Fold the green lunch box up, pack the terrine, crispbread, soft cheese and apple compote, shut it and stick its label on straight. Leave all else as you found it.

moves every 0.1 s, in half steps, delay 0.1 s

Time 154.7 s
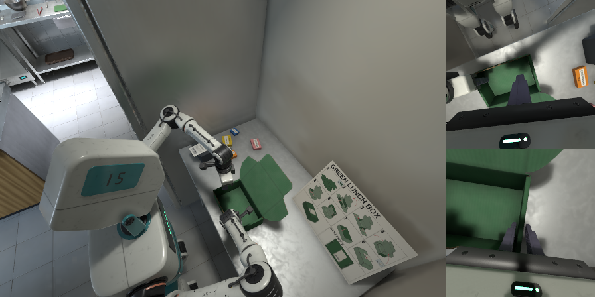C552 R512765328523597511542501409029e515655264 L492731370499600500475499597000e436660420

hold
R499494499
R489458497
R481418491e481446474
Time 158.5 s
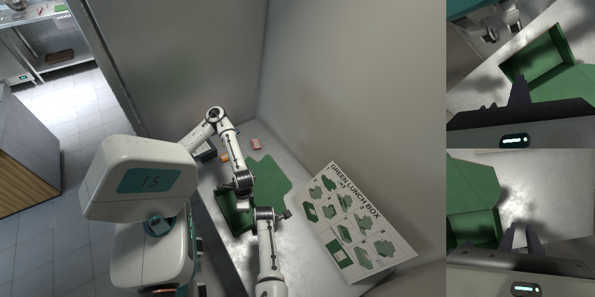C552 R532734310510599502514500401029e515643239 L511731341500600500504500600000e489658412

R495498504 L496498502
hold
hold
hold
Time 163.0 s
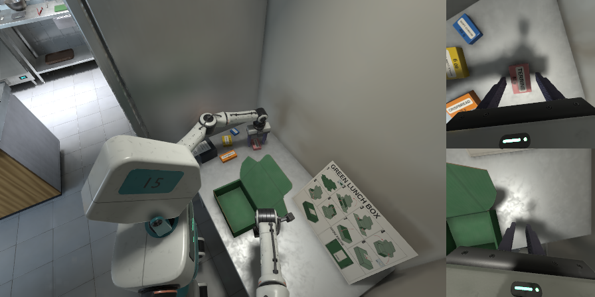C552 R533733309511599501512500401029e515643238 L540766464499600507598500517081e473685432

L500502500500500500497
hold
L500500500500500500497
hold
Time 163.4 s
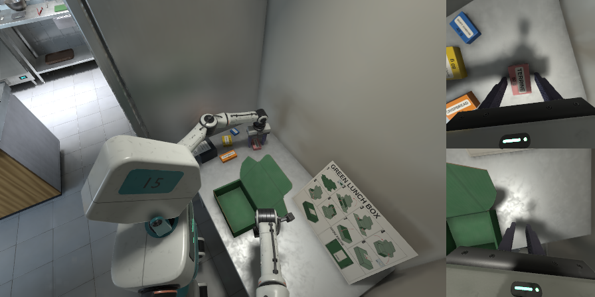C552 R533733309511599501512500401029e515643238 L540767464498600507598500518075e473685432

L500500500500500500497
hold
L500500500500500500497
hold
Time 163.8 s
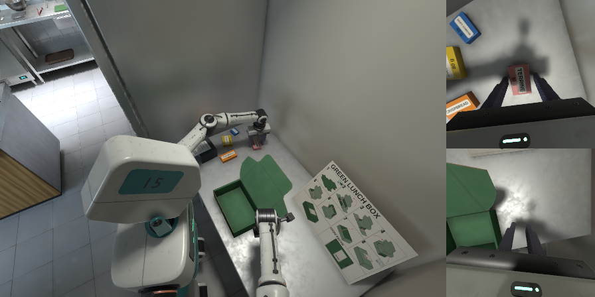C552 R533733309511599501512500401029e515643238 L540767464498600507598500518069e473685432

L500500500500500500497
hold
L500500500500500500497
hold
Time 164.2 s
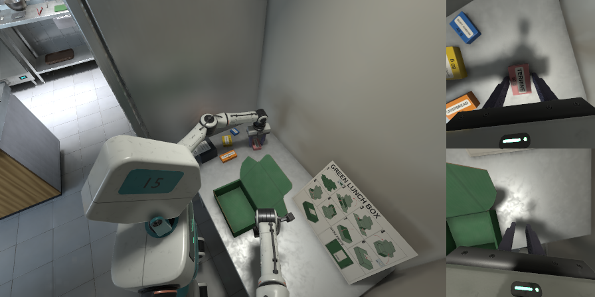C552 R533733309511599501512500401029e515643238 L540767464498600507598500518063e473685432

L500500500500500500497
hold
L500500500500500500497
hold
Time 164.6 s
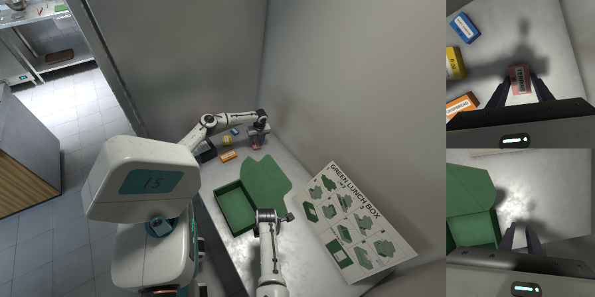C552 R533733309511599501512500401029e515643238 L540767464498600507598500518057e473685432

L500500500500500500497
hold
L500500500500500500497
hold
hold
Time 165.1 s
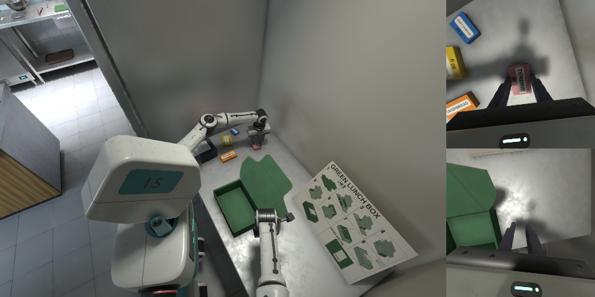C552 R533733309511599501512500401029e515643238 L540767464498600507598500518050e473685432

hold
L500496500
L500488500
L500474500e496482502
L500460500
L500462500
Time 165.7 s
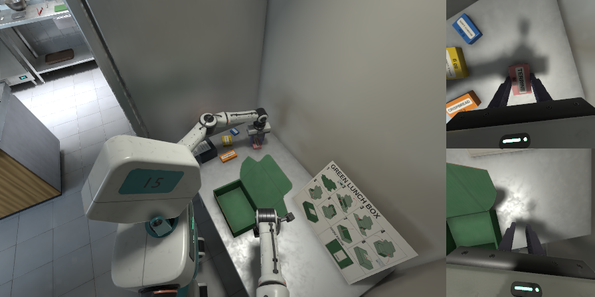C552 R533733309511599501512500401029e515643238 L540765464499600507598500518050e473684432

L500482500
L500496500
hold
hold
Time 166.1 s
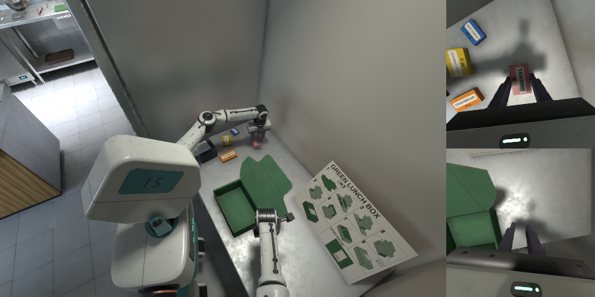C552 R533733309511599501512500401029e515643238 L540760464498600507598500518050e472682433

L499450497
L495406493
L473406471500498500500
L451432444500494500500
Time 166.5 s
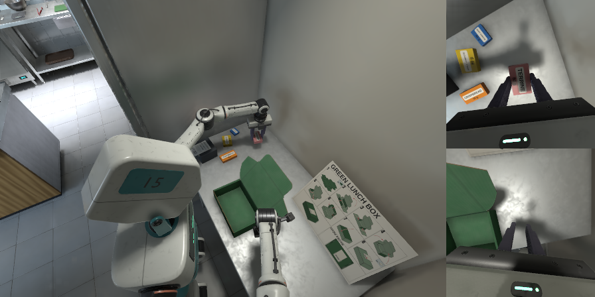C552 R533733309510599501512500401029e515643238 L539747463499600507598500518050e470678434

L437452429500492500500e418484531
L430464421500494500500e423490525
L428468417497494501500
L429470415496492502500
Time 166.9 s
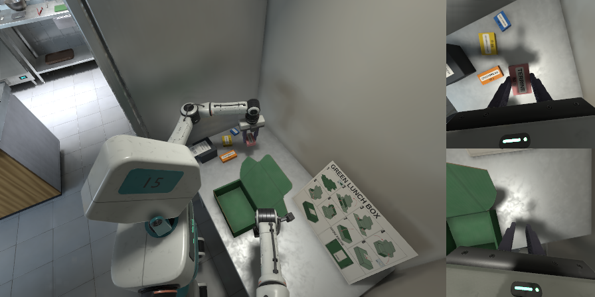C552 R533733309510599501512500401029e515643238 L525737447499600508597499522050e453674440

L429470415499492502500
L429472415499492502500
L434476411496492502500
L442486404496492502500
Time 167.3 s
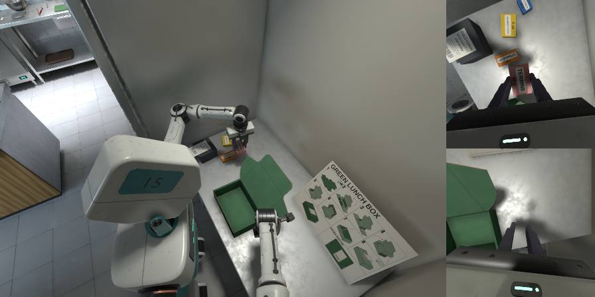C552 R533733309510599501512500401029e515643238 L510730428499600508596499528050e441676443

L459504398499492502500
L474520393499492502500
L481528390496494502500
L483530389496494502500e552476491
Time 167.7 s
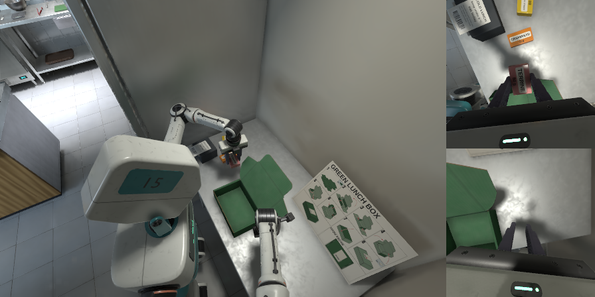C552 R533733309510599501512500401029e515643238 L502732406499600508594499534050e440676443

L482530388497492501500e565474484
L482528388497492501500e574478480
L482530388496492502500
L485538394497492501500
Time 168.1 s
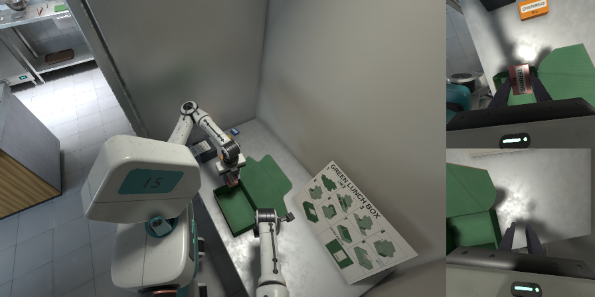C552 R533733309511599501512500401029e515643238 L498738382498600507592499539050e454671440

L488564421
L492588454497498501500
L496590479e532532484
L498580492e519526490
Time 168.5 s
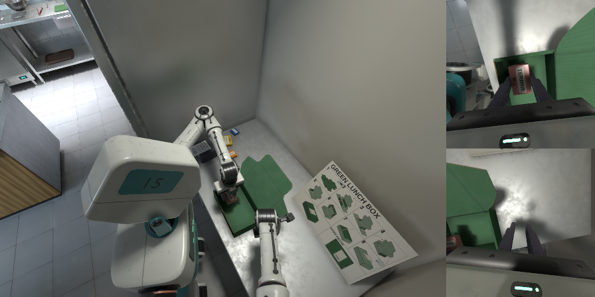C552 R533733309511599501512500401029e515643238 L496753368497600507591499542050e470673433

L499562497e510526494
L498544499
L500526500
L500512500500500500512
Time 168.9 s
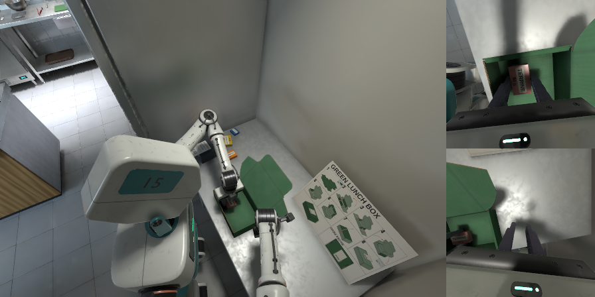C552 R533733309511599501512500401029e515643238 L496766368497600506591500542050e473678432

L501504498
hold
hold
hold
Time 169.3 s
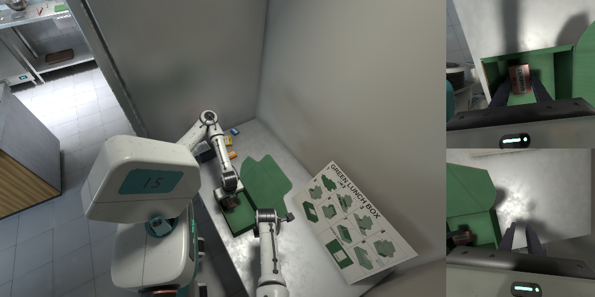C552 R533733309511599501512500401029e515643238 L496766367497600506591500542059e474679432

hold
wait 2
L500452500
L500406504
L500396521500510500500
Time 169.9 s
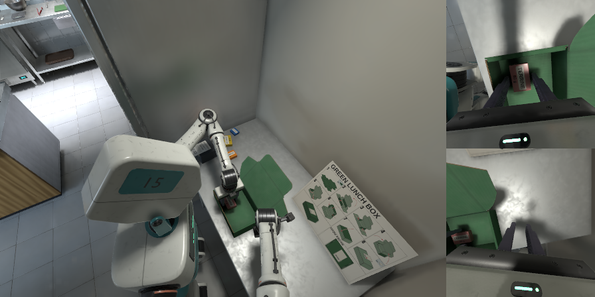C552 R533733309510599501512500401029e515643238 L496759367498600506591500541062e473677432

L498412540499524502503
L500450572499542502500
L500488599499556502505
L500506613498562503500
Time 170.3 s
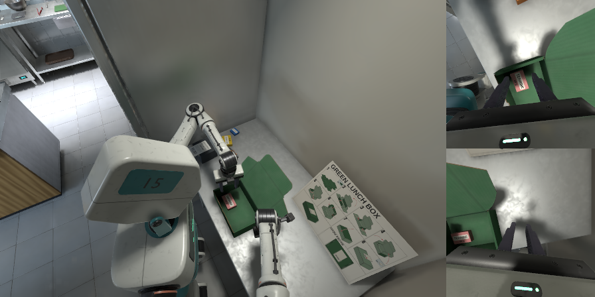C552 R533733309510599502512500401029e515643238 L496744379499600505598500519067e460673438

L500508613499564502500
L500508613497566501500
L501508614497566501504
L501508614500564500500
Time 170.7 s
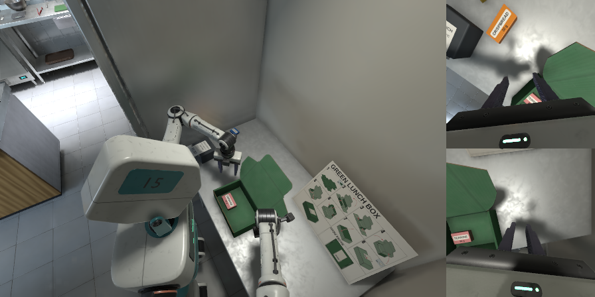C552 R533733309510599502512500401029e515643238 L496746404500600502595501470071e436680443

L501508611500564500500
L501508611499566502500
L500512608499564502504
L501526598500558500500e484508495
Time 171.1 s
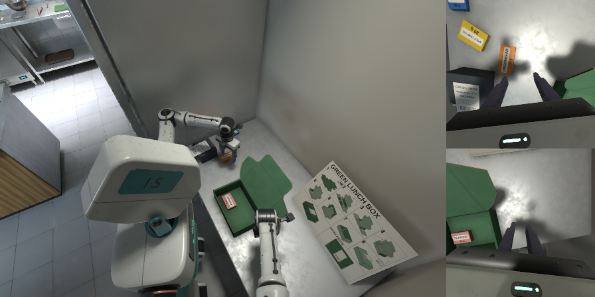C552 R533733309511599502512500401029e515643238 L496748429500600500570501429075e423683442

L502538580500548500500e493508496
L502528545500528500500
L501510514
hold
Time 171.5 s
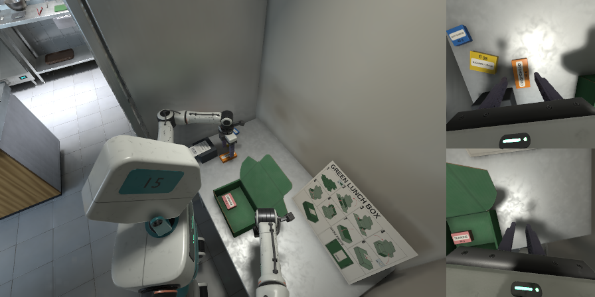C552 R533733310511599501512500401029e514643238 L496754443499600499547500412075e421684442

hold
hold
hold
L503524499
L504550498500500500497
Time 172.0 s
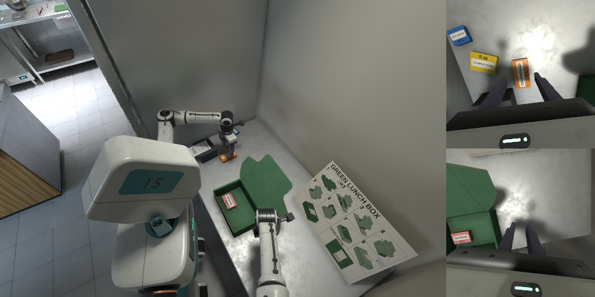C552 R533733309511599501512500401029e515643238 L496754443500600500547500412075e421684442

L501554498
L500546500
L500532500501500498497
L500520500
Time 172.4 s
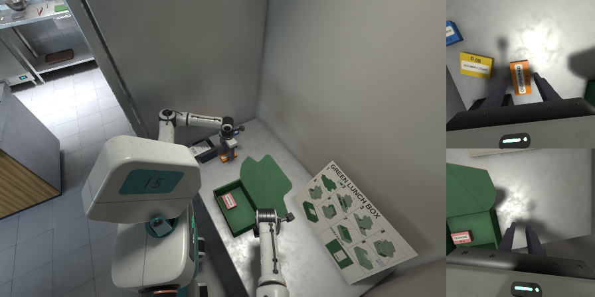C552 R533733309511599501512500401029e515643238 L496765442499600500547500412072e423684442

L501510498500500500497
L500502500500500500500
L500500500500500500497
hold
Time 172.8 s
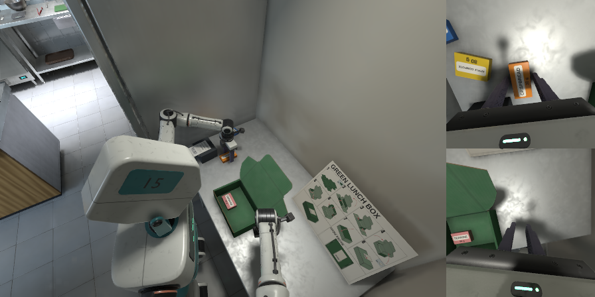C552 R533733309511599501512500401029e515643238 L496767442499600500547500412066e423684442

L500500500500500500497
hold
L500500500500500500497
hold
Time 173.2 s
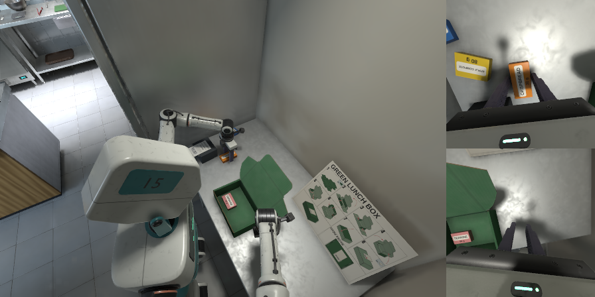C552 R533733309511599501512500401029e515643238 L496767442500600500547500412060e423684442

L500500500500500500497
hold
L500500500500500500497
hold
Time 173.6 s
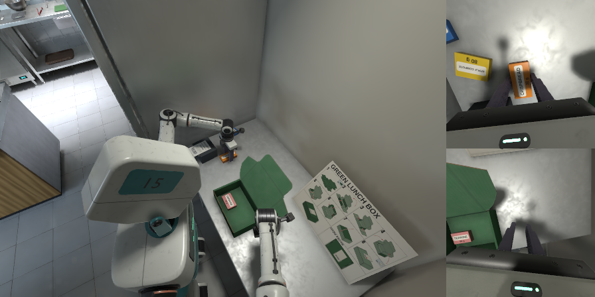C552 R533733309511599501512500401029e515643238 L496767442500600500547500412054e423684442

L500500500500500500497
hold
L500500500500500500497
hold
hold
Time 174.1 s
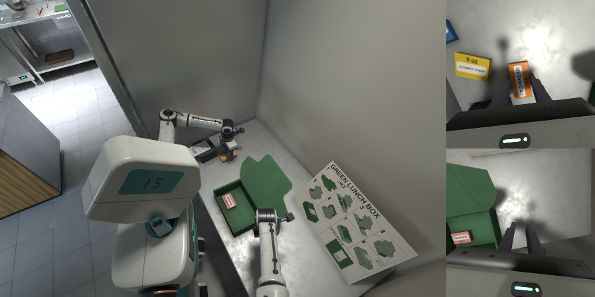C552 R533733309511599501512500401029e515643238 L496768442500600500547500412048e423684442

L500498500
L500492500
L500482500
L500468500
L500460500
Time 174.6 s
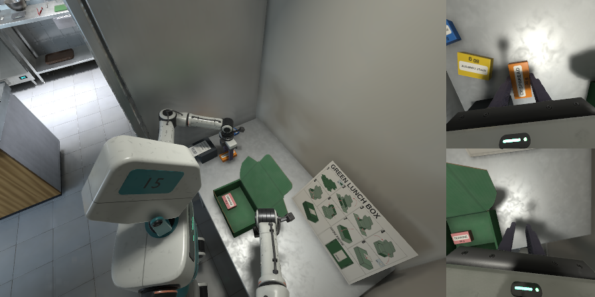C552 R533733309511599501512500401029e515643238 L496765442500600500547500412048e423684442

L500472500
hold
hold
L500500500
L500496493500498500500
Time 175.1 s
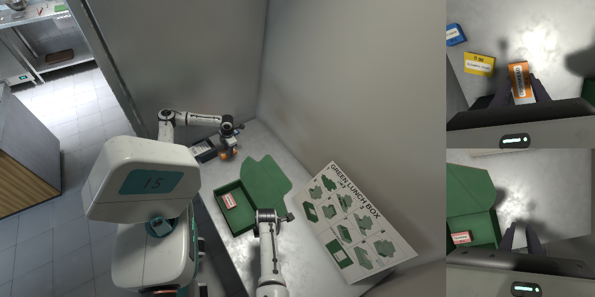C552 R533733309511599501512500401029e515643238 L496760442500600500547500412048e422684442

L499474465500484500500
L498454432500470500500
L495454409500460500500
L493464397500454500500
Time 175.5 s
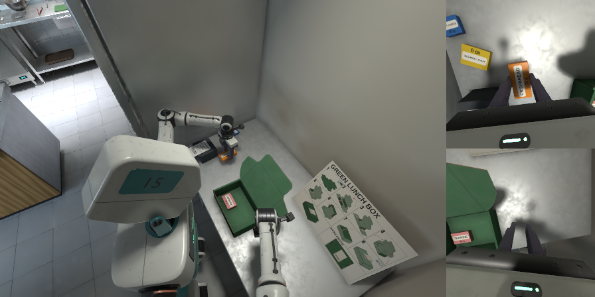C552 R533733309511599501512500401029e515643238 L496755435500600500557500418048e421684442

L493468392500452500500
L495468393497452501500
L496470391497452501500
Re502500501 L497472390497452501500e563476502
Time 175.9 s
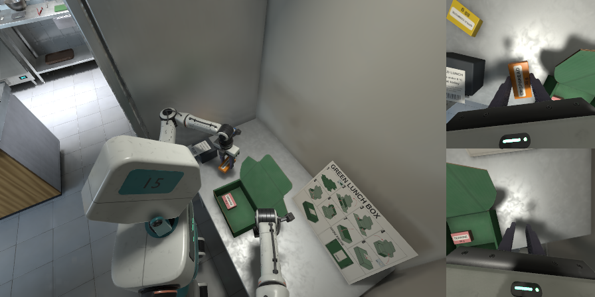C552 R533733309511599501512500401029e515643238 L495747411500600501582500443048e426683443

L503478391497452501500
L512484391499450502500
L520494389499450502500
L529500390498450499500e618458467
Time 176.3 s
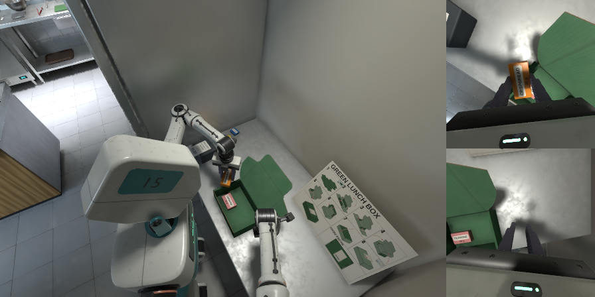C552 R533733309511599501512500401029e515643238 L495742387500600501597500477048e445676442

L529502390498448499500
L529500390497448501500
L529502390497450501500
L528510396498452499500e598476423
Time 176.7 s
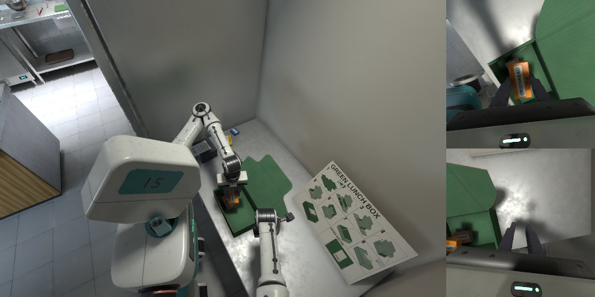C552 R533733309511599501512500401029e515643238 L501742363500600501599500515048e472668431

L522542422498464499500
L515576453497478498500
L509586480497490498500
L505578496498496499500
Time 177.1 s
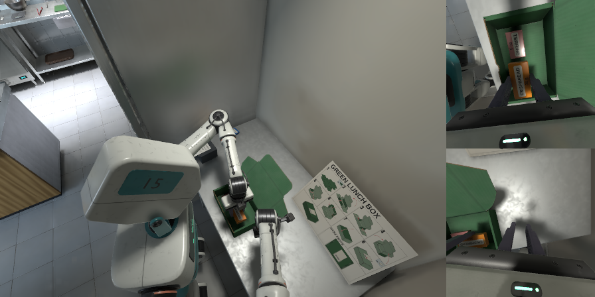C552 R533733309511599501512500401029e515643238 L505751346500600501591500541048e489668417

L502562501
L502544501
L502526501
L500512500500500500512
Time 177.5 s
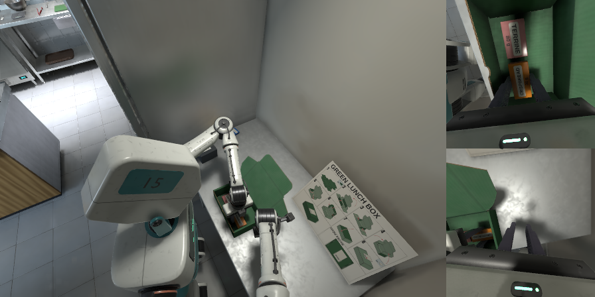C552 R533733309511599501512500401029e515643238 L506765345500600500591500542048e492676416

L500504500
hold
hold
hold
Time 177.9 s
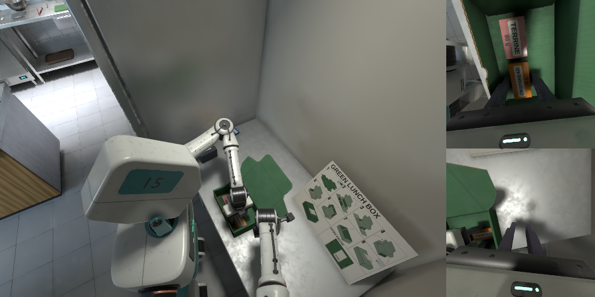C552 R533733309511599501512500401029e515643238 L506767345500600500591500542060e492677416

hold
L500450500e493466505
L498402503500498500500e481440512
L491392520500484500500e463442527
L481408540500468500500
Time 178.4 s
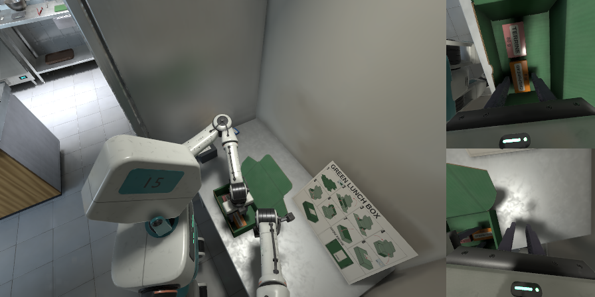C552 R533733309510599501512500401029e515643238 L506756346500600500590500543060e490670417

L472440560500450500500
L466472575499438502500
L463486580501434503500
L462490582502432501500
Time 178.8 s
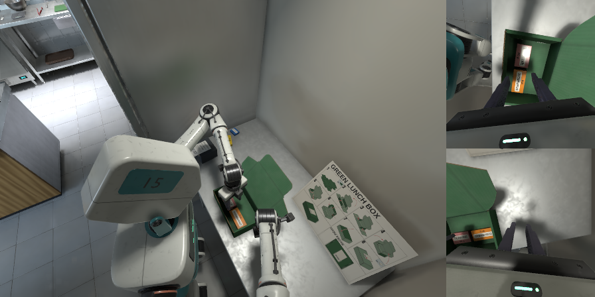C552 R533733309510599502512500401029e515643238 L500742358501600499570500571060e475666429

L465492581502432501500
L470494584502434501500
L477494593502434501500
L482494598502434501500
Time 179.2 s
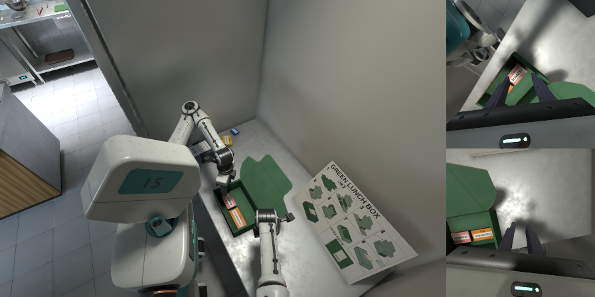C552 R533733309510599502512500401029e515643238 L493740376501600500525500597060e453671440

L489496602502434501500
L496498606502434501500
L499498610502434501500
L499498610502434501500
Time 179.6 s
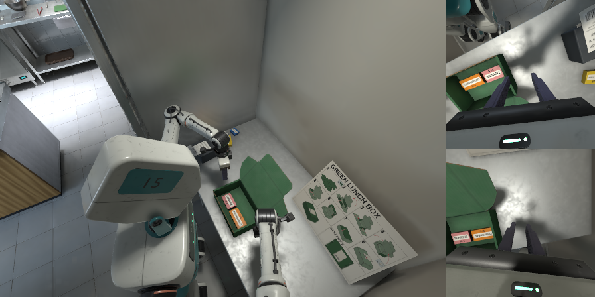C552 R533733309510599502512500401029e515643238 L490739398500600500474501597060e430681443

L497498609502434501500e449526492
L498498607502434501500e465522493
L503500610503434499500e478516494
L509504612504434500500e492506498
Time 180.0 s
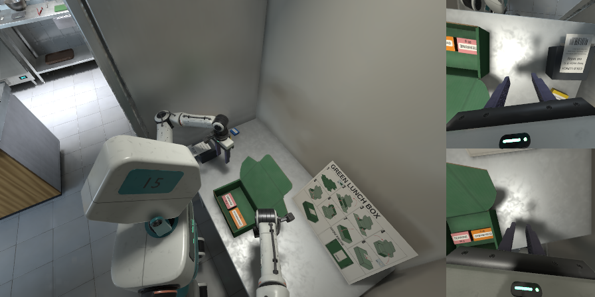C552 R533733309511599502512500401029e515643238 L489739422500600499430501572060e418686442

L518508612507436500500e508496502
L527512613509436501500
L535516612509436501500
L539518613510438499497
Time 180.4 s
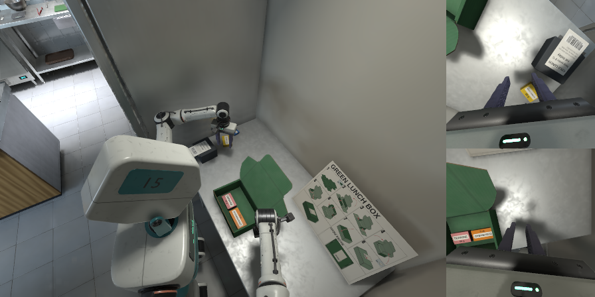C552 R533733309511599501512500401029e515643238 L492741447499600502404499529060e419686442

L539518613512438500496
L540518611512438500500
L540518611512438500500
L538522610512438500500e594472494
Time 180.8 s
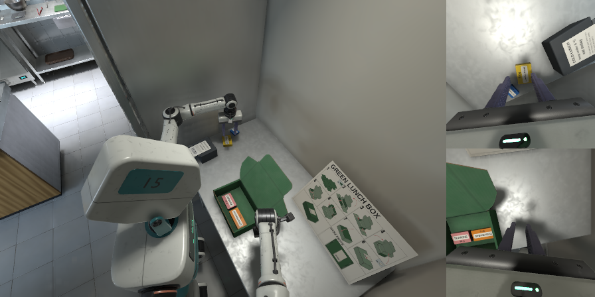C552 R533733309511599502512500401029e515643238 L500745471496600507402497480056e431681443

L536536597512444500500
L532542581510456499500
L520532546507476500500
L512512516
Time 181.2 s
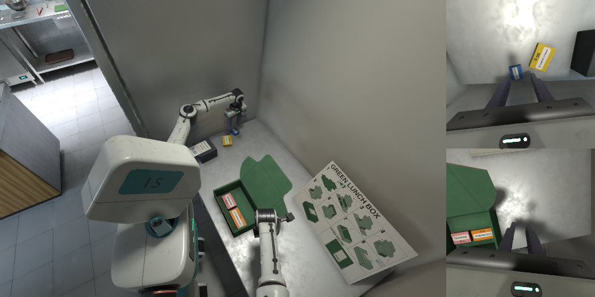C552 R533733309511599501512500401029e515643238 L506752492491599510419499441056e452678441

hold
hold
hold
hold
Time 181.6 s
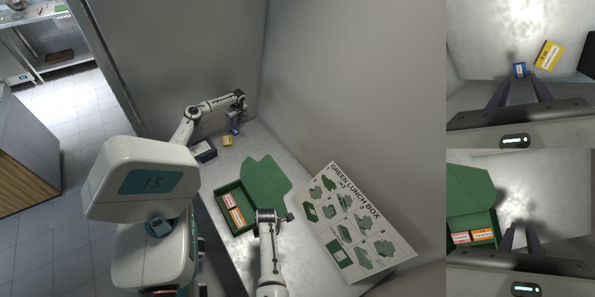C552 R533733309511599501512500401029e515643238 L507753494491599511421500439056e455678440

L503524499500498500507
L504550500500498500506
L504556500
L502548501500500500497
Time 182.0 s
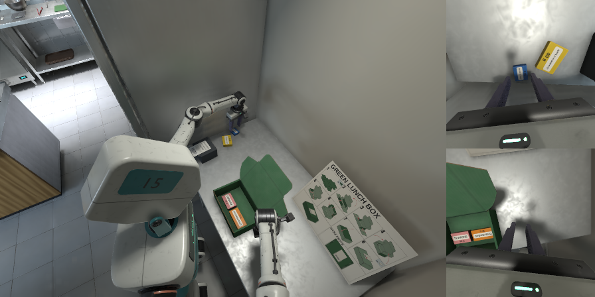C552 R533733309511599501512500401029e515643238 L508759494491599511421500438056e457680440

L501532498500500500497
L500518500500500500497
L500508500
hold
